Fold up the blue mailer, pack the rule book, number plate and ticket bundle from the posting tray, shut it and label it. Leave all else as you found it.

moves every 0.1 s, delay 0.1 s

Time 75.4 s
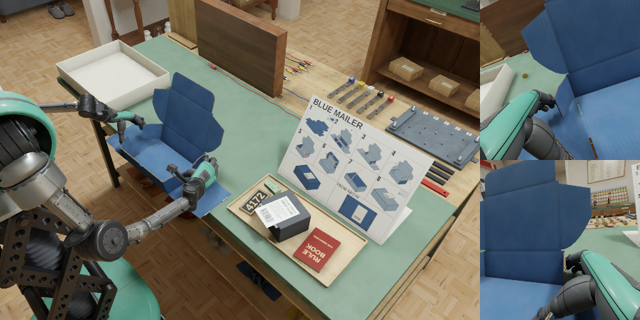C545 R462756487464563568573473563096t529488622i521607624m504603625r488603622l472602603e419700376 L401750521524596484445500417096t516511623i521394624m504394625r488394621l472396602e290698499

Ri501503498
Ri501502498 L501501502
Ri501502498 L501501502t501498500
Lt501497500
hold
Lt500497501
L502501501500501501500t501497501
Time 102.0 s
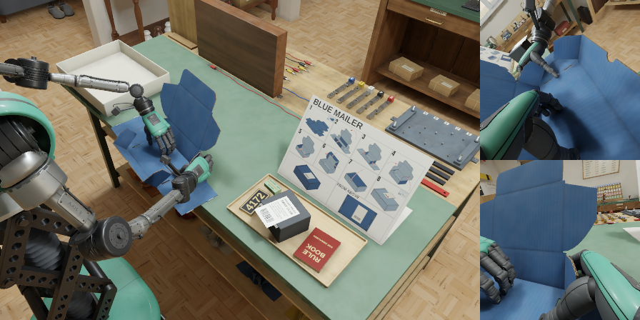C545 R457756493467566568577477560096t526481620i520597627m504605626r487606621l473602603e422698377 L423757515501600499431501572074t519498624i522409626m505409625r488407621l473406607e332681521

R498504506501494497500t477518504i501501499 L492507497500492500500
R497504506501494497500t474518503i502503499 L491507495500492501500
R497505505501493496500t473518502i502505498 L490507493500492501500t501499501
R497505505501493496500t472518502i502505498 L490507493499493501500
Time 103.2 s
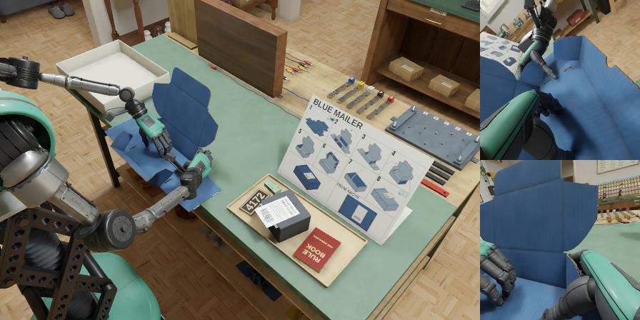C545 R456755496457565563569479569096t521488623i522607624m504605626r487606621l473602603e423698382 L419757512502600500420502560075t510498624i521409626m503409625r488407621l473406607e323682523

Ri500501500 L492469498499504501500t505506501i500494501m501492501r500493501l499494498
Ri500501500 L489452502t502513499i500488499m500487500r500489500l499491496
Rt472519500 L482451508500500500500t500513498i500488498m500488500l500492496e474477519
Ri500499500 L475459514499493501500t500508498r500494499
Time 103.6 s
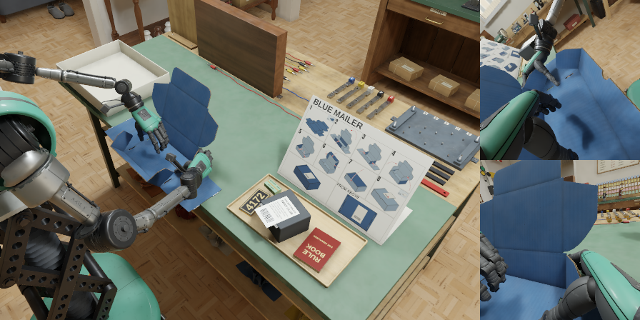C545 R456755496457565563569479569096t521487623i522606624m504605626r487606621l473602603e424698381 L416747512502600500423502563087t515504625i521402626m504401626r488400622l472402605e318678527

Rt472519499i500499500 L470466520499486501500i500497499
Rt472520499 L468477521498480500500r500498500
Rt471520499 L469487520498475499500
Rt472520499i500502499 L471495517497472499500
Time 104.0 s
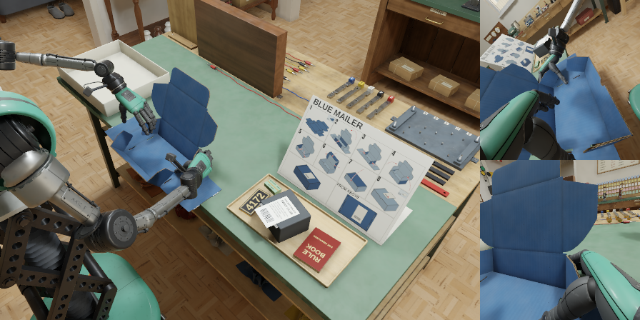C545 R456755496457565563569479569096t521487623i521603625m504605626r487606621l473602603e424698381 L404732518502600499413502549096t515512623i521395624m504394626r488394621l472396602e301669532

Rt474520500 L472499516497470499500
Rt472520499i500503499 L473501516497469499500
L473501516497469499500
L473504514498470498500
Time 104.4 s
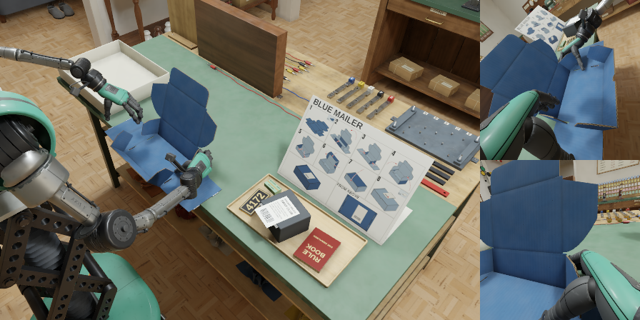C545 R456755496457565563569479569096t521488623i521603625m504605626r487606621l473602603e424698381 L392731525505600497401505509096t515512623i521395624m504394626r488394621l472396602e285661531

Rt473520500i501503499 L472509512500471496500
Rt474519500 L474515508502473494500
Rt475519500 L476520505505476492500e478502485
Rt476518501 L477524502508478491500e481512482
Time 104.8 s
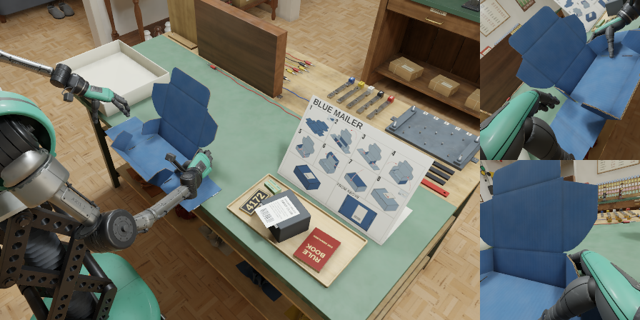C545 R456755496457565563569479569096t521489623i521606624m504605626r487606621l473602603e424698381 L380734530512599499406511469096t515512623i521395624m504394626r488394621l472396602e273655527

Rt479517501i501500500 L477528500509479490500e483519479
Ri501499500 L478529498510481488500
Rt476517501 L478531496512483486500
Ri500499501 L477533494514486485500
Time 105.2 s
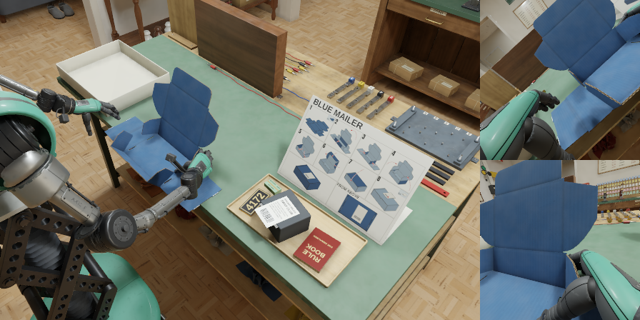C545 R456755496457565563569478569096t523488623i522606624m504605626r487606621l473602603e424698381 L370744530524596515421529445096t515512623i521395624m504394626r488394622l472396602e266662519

L476534492516490483500e492534464
Rt475518501 L477534489517494482500e500533468
Ri500501500 L480536488519498480500e509538468
Rt474517500 L484540489520499479500
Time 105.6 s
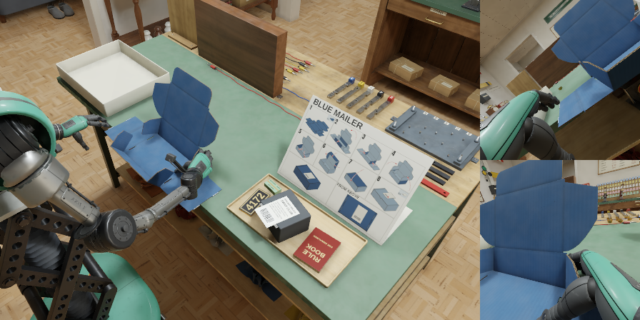C545 R456755495457565563569478569096t522489624i521604625m504605626r487606621l473602603e424698382 L361756527541582539440557444096t515512623i521395624m504394626r488394622l472396602e262675505

L492539494517500481500
L501536499514501485500
Rt474517500 L505533505512501488500
Ri500498501 L506527505509500491500
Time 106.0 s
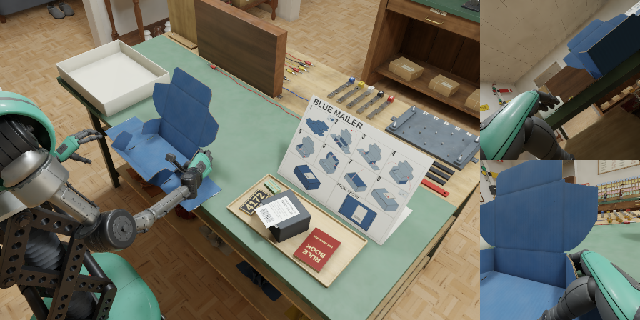C545 R456755496457565563569478569096t522488623i521606624m504605626r487606621l473602603e424698382 L357770524560557557459582461096t515512623i521395624m504394626r488394622l472396602e273693492

L504515503
hold
hold
hold
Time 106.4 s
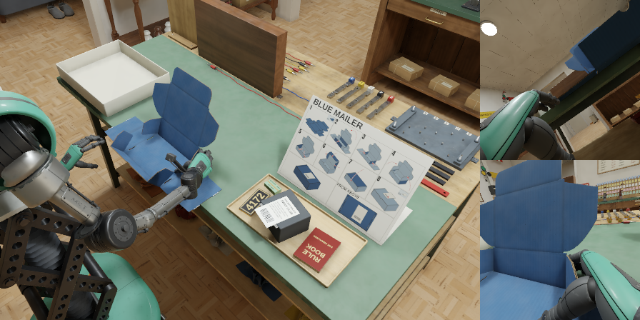C545 R456755496457565563569479569096t522488623i521605625m504605626r487606621l473602603e424698382 L358777525565546561466589468096t515512623i521395624m504394626r488394622l472396602e286701488

hold
Rt474517500
Ri501499501 L502501503
hold
Rt473518500 L502501502
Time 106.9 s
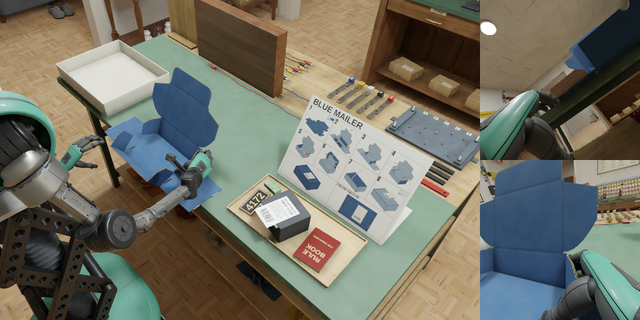C545 R456755496457565563569478569096t522488623i521604625m504605626r487606621l473602603e424698382 L358777525564547561466588468096t515512623i521395624m504394626r488394622l472396602e285700488

Ri501500500 L502501501
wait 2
Ri501500500
hold
Ri500501500
hold
Ri500499500
Rt472517499
hold
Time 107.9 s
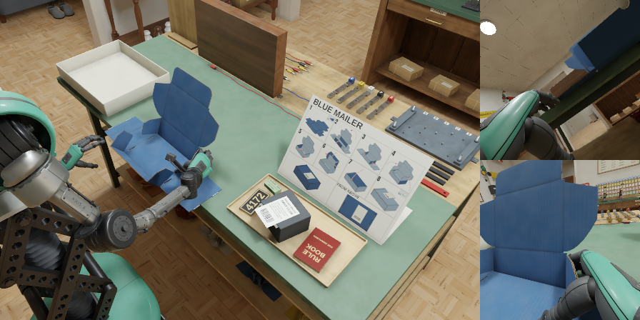C545 R456755496457565563569479569096t522488623i521605624m504605626r487606621l473602603e424698382 L359777526564547561466588468096t515512623i521395624m504394626r488394622l472396602e286701488

Ri500499500
Ri500498501
Rt474517500i500497501
Rt475516500i500496501
Rt476517500i500495501
Ri500496501 L504501504
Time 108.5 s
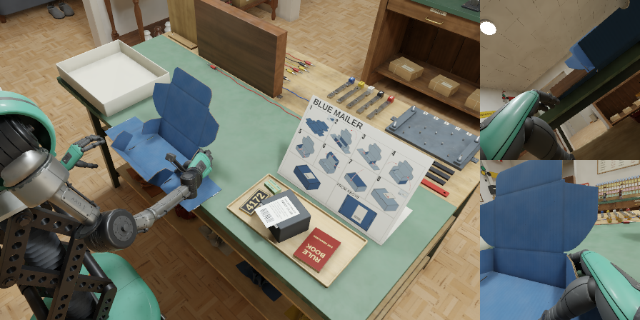C545 R456755496457565563569479569096t522488623i521601625m504605626r487606621l473602603e424698382 L359777526564547561466588468096t515512623i521395624m504394626r488394622l472396602e286701488

Ri500496501 L512500512
Rt476517501i500496501 L520497518500501500500
Rt477516501 L520488518499503500500
Rt478516501i501496501 L515478513499505501500
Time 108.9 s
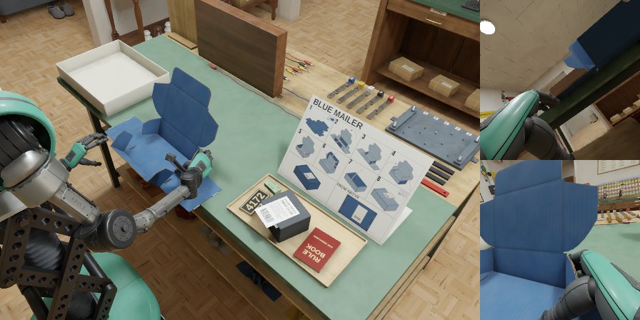C545 R456755496457565563569478569096t522488623i521598626m504605626r487606621l473602603e424698382 L362777529564547561466588468096t515512623i521395624m504394626r488394622l472396602e288701490

Rt475516501 L509464506498508503500m500500499
Rt474515500i501496501 L508455499497511504500
L512451495496513506500
Rt473513499 L516454492494512508500
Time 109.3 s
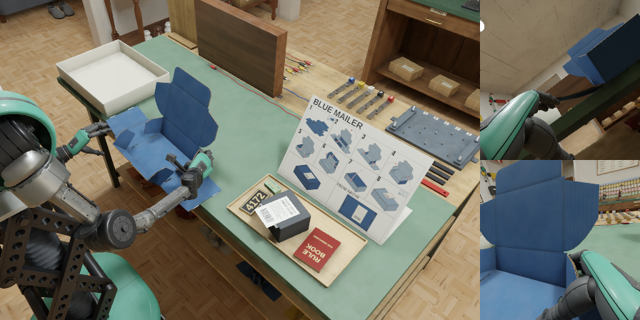C545 R457755496458565563569478569095t523490624i521597626m504605626r487606621l473602603e423698382 L367764532569551552460586470096t515512623i521397625m504395625r488394622l472396602e277692499

Rt474513499 L518463488492508512500i500497499
Rt473513499i501497501 L518471486491504514500i501497499
Rt472513499 L517474486491502515500
L519476483491501514500i501498499
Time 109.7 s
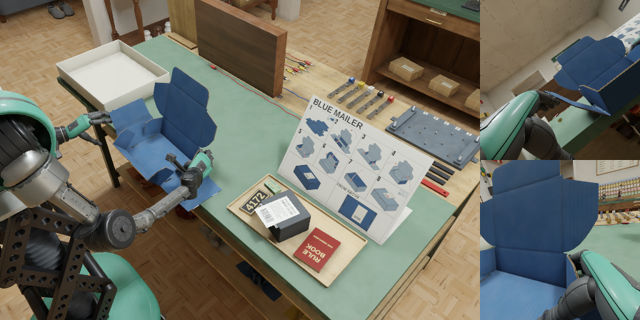C545 R456755496458565564569478569095t521490624i521596627m504605626r487606621l473602603e423698382 L373748527564566539443575467096t515512623i520395624m504394625r488394622l472396602e267677508

Rt472512498 L524479474493496510500
Rt471512498 L530484466496491506500
Ri501498501 L535492463499487502500
Rt471512498i501498500 L534497468501487500500i501500500
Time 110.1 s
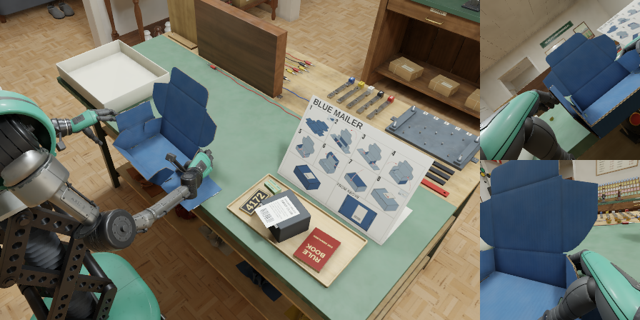C545 R456755496458564564570478568096t521490624i521596627m504605626r487606621l473602603e423698382 L381740517552578534435563456096t515512623i521394624m504394625r488394622l472396602e267678507

Rt471512497i501498500 L522499481i501502500
Ri501499500 Li501503501
Rt471511497 Li501504501
Li501505502
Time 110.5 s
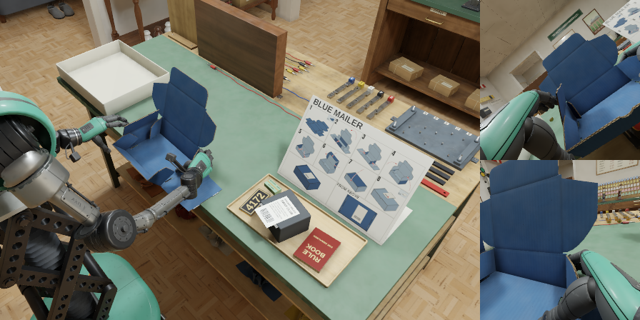C545 R456755496458564564570478568095t520490624i521596627m504605626r487606621l473602603e423698382 L390738508548578541441563449096t515512623i520396624m504394625r488394622l472396602e273691496

Rt473510498 Li501506502
Li501508502
Rt474509498 Li501508502
Ri500499500 Li501509502
